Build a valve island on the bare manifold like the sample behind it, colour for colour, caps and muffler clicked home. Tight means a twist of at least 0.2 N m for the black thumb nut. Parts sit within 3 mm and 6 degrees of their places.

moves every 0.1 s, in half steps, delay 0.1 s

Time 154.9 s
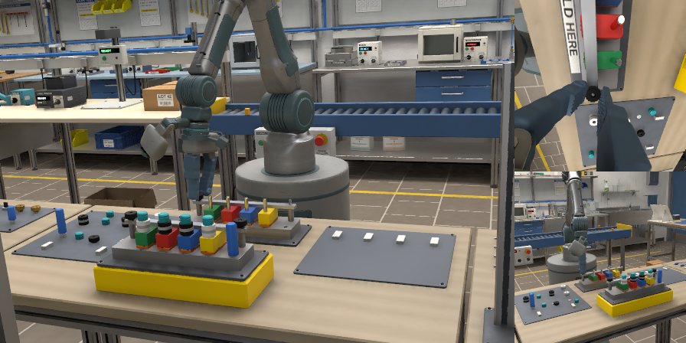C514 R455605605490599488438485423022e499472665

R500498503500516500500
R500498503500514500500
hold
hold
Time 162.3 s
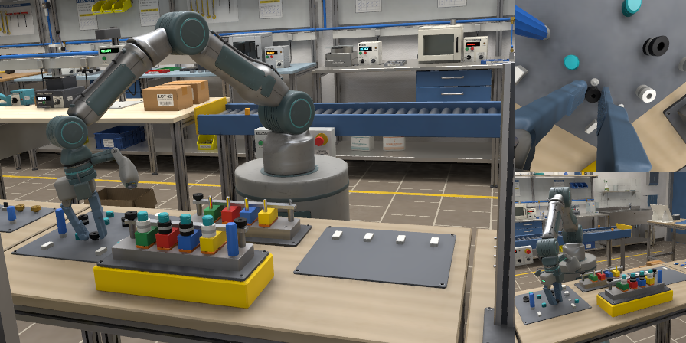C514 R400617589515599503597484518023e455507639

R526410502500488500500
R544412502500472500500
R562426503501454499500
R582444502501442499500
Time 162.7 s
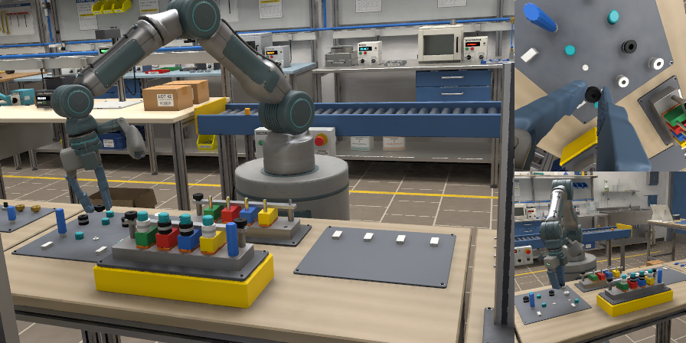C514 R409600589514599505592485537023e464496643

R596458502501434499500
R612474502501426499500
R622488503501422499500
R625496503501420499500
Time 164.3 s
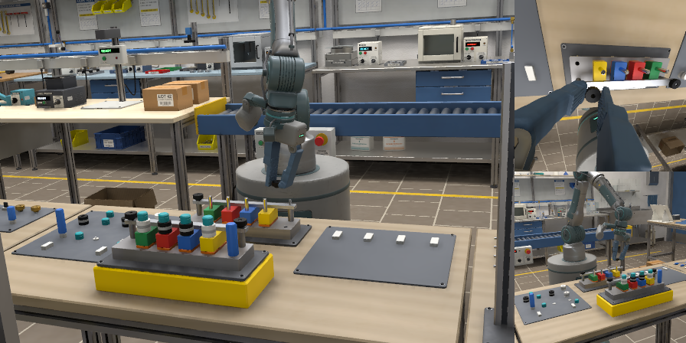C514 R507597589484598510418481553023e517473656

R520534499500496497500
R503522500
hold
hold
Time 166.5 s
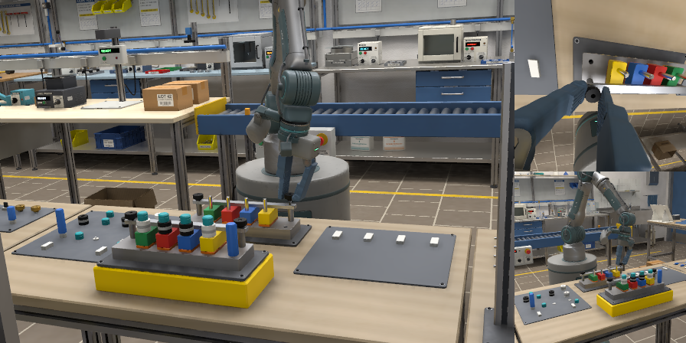C514 R510603588483598511416480551023e519475650

R499508501
R499508501
R500506503
R500498503
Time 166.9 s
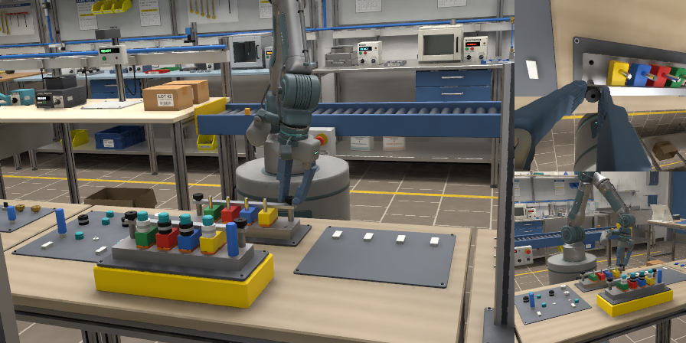C514 R510605588483598511416480551023e519476649

hold
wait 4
R502498504500520500500
R503500506500544500500
R506500508500574500500
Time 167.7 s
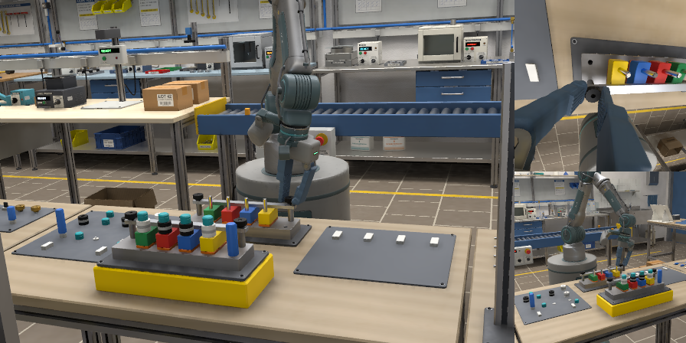C514 R510605588485598514425480563023e518476648

R510500509500598500500
R512500508499612501500
R513500507499616501500
R513500504500616500500
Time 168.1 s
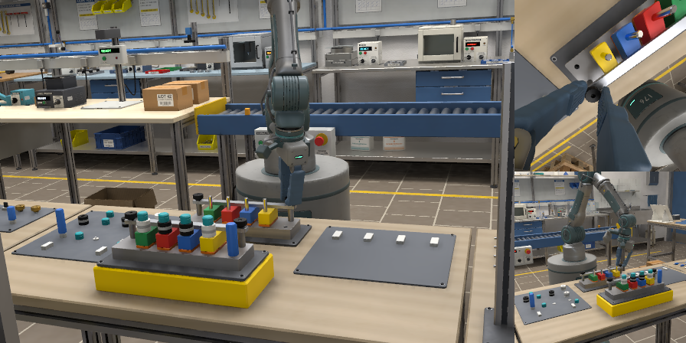C514 R513605589499598520491480598023e516477646

R513500501500614500500
R513500498499614501500
R511500497499614501500
R510500493499616501500
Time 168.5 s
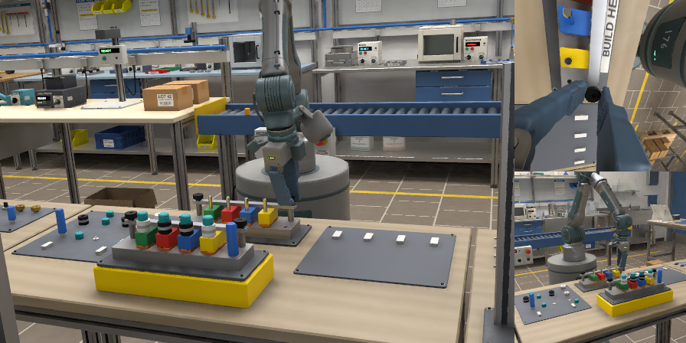C514 R515605588514598514567480571023e513476648

R507500493500616500500
R504500490500614500500
R501500490499614501500
R498500490499616501500
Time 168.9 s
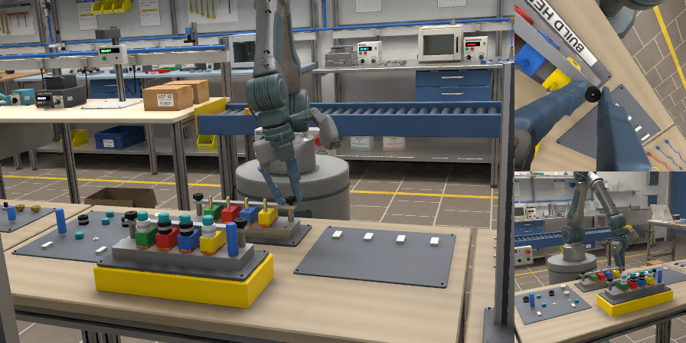C514 R516605586520598498598480497023e512474653

R497500492500614503500
R494500492501612501500
R491500495500610500500
R491500498499602501500
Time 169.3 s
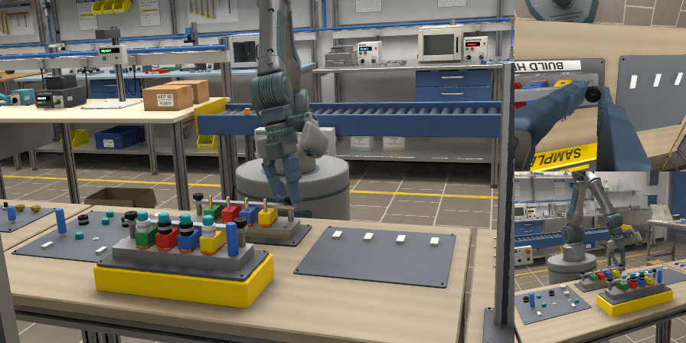C514 R515605583512598484563480425023e514472658

R490500499499596501500
R492500500500592500500
R490500502500590500500
R492500503499588501500
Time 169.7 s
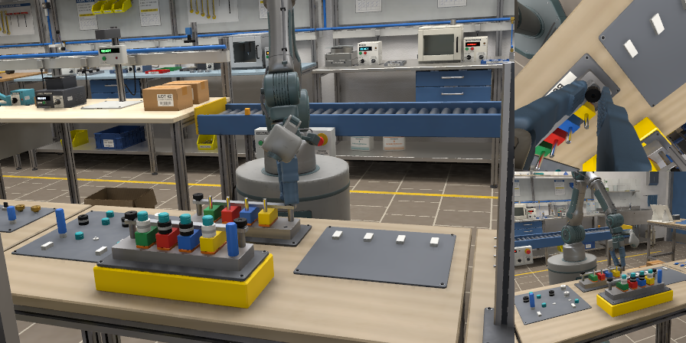C514 R513605583499598480501480402023e516472660

R490500505499590501500
R490500507499592501500
R492500509499598501500
R492500512499606501500
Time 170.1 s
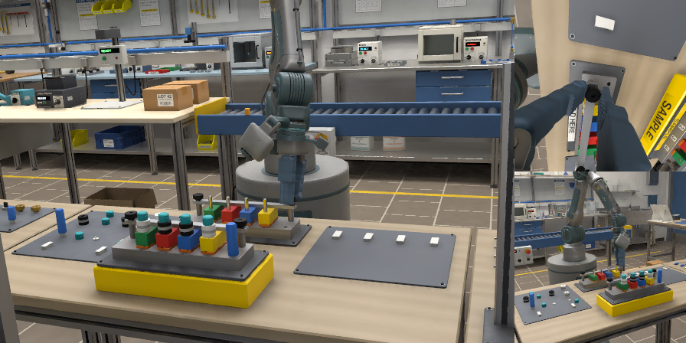C514 R510605583487598486439481424023e518472658

R493500510499590501500
R496500507499548501500
R499498504499514501500
hold
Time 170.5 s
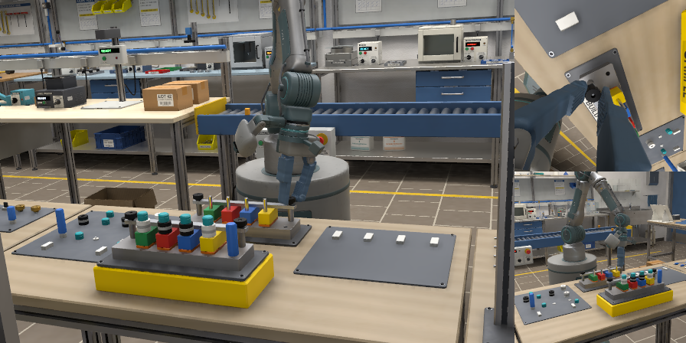C514 R510605585482598492413481455023e519473656

hold
R500500503499500501510
R500500503499500501509
hold
hold
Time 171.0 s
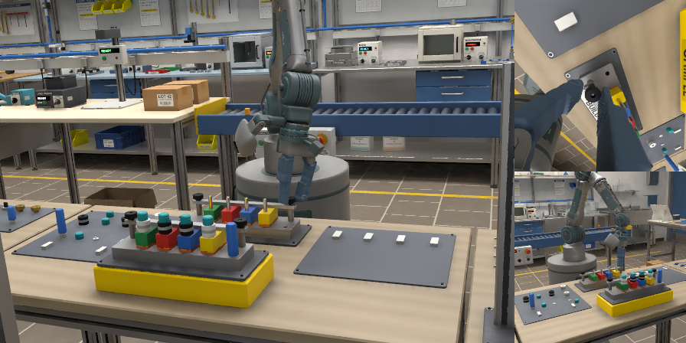C514 R509605585482598492413480456033e519473656

R501498501501490499500
R500496497504472493500
R503496494502446491500
R507496493503416494500
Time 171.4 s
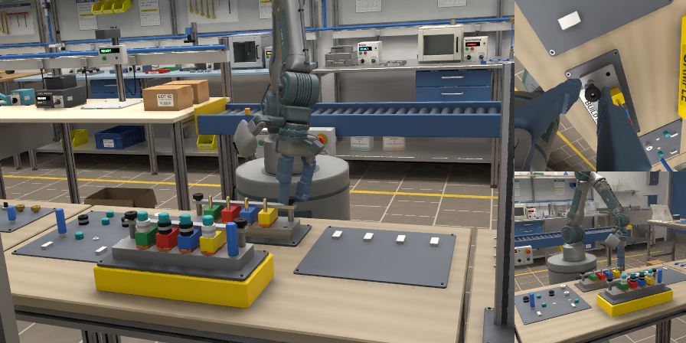C514 R510605584486599491419483444032e518473656

R511496494501398499500
R513496495500394500500
R513498498499396499500
R511498500499398499500
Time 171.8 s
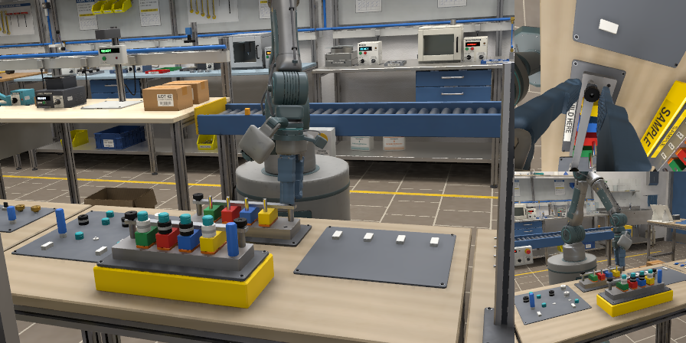C514 R512605583496599485477485404032e516472658

R511498502500398500500
R513498507501398499500
R513498509501396499500
R512498511500392497500
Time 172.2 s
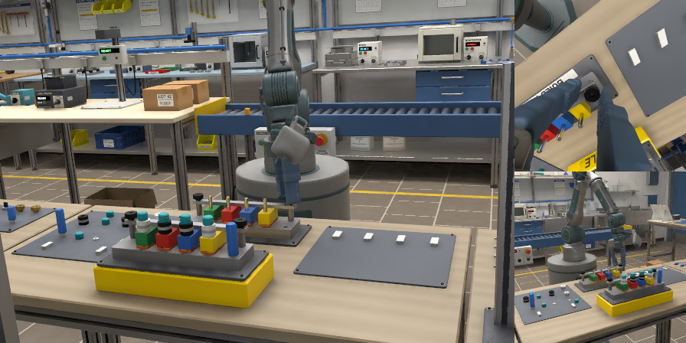C514 R514605583507599487549485414032e515473657

R510498512500388497500
R506498514501384499500
R504498517500384500500
R501496517500384500500
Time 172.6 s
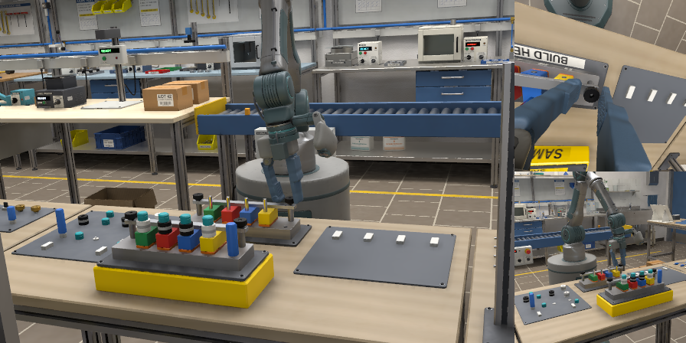C514 R516605585515599497597485479032e514474654

R498498517501384499500
R495498514501384499500
R492498514501384499500
R489498515501384499500
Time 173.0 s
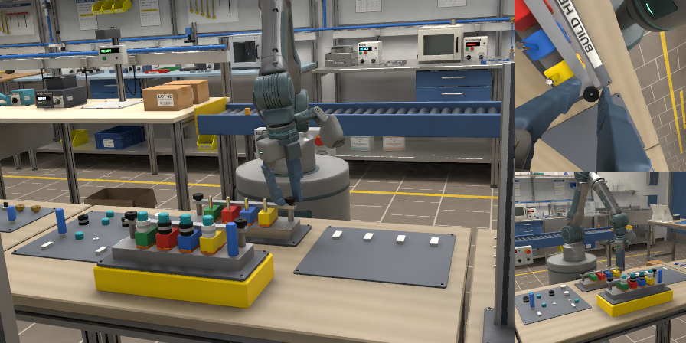C514 R516605588512599509579485560032e514475651

R486498512501384499500
R485498508500384500500
R485498502500384500500
R484498499501384501500
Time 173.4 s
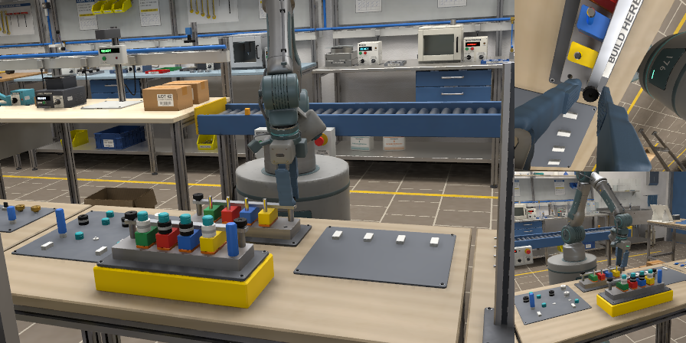C514 R513605590501599515506485599032e516476649

R484498496501384501500
R488496495500386500500
R491496492500386500500
R494498492500410500500
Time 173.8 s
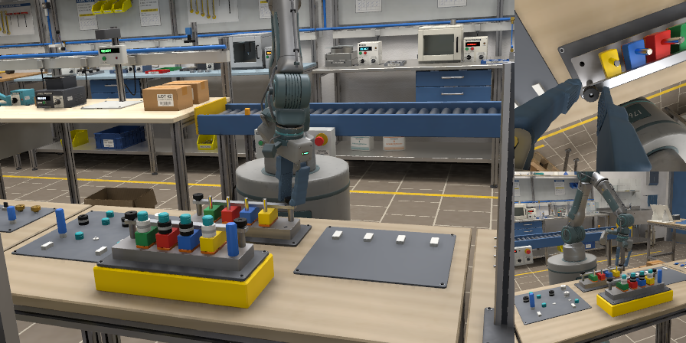C514 R510605589489599511429484569032e518475651

R497498497500456500500
R499498499
hold
hold
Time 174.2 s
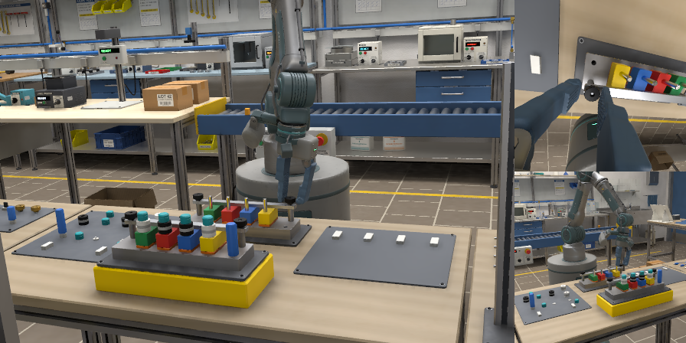C514 R510605588486599507412484544032e518475651

R500498503500500500481
hold
hold
hold
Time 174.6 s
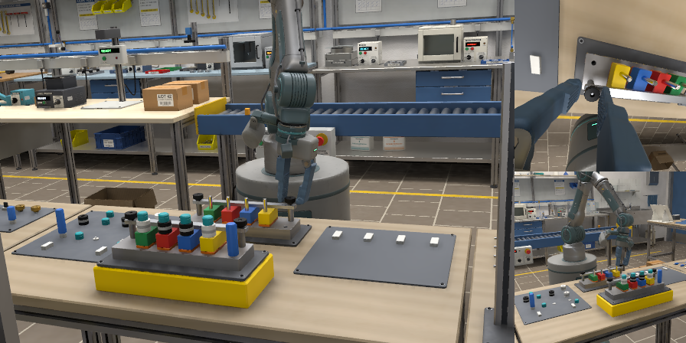C514 R510605588486599507412484544025e518475651

hold
hold
R499498504499510499500
R500498506499530499500
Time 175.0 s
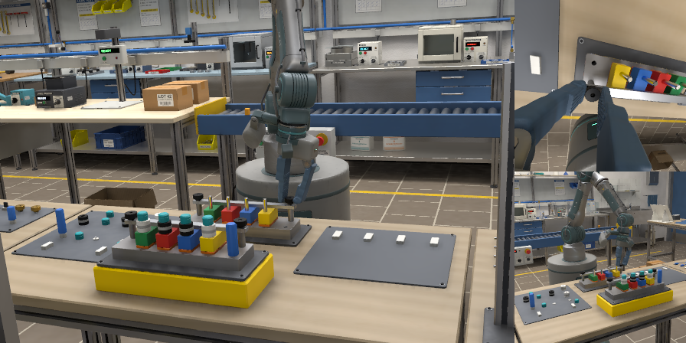C514 R510605588486599508413484547024e518475651

R503498508500558500500
R506498511499590501500
R509498511499610501500
R512498508500616500500
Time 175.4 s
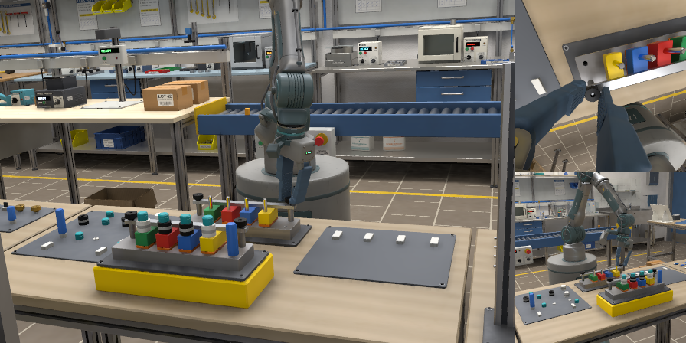C514 R511605589492599514455484588024e517476649

R513498507499616499500
R513498504497616500500
R513498501499616501500
R513498498500616500500
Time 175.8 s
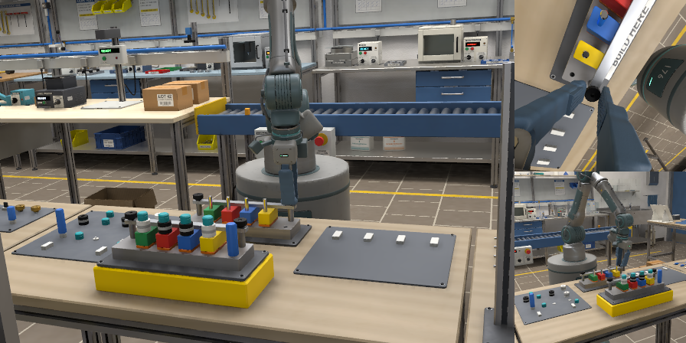C514 R514605589505599515537484592024e515476649

R511498497499616501500
R510498493499616501500
R507498493499616501500
R504498490499616501500
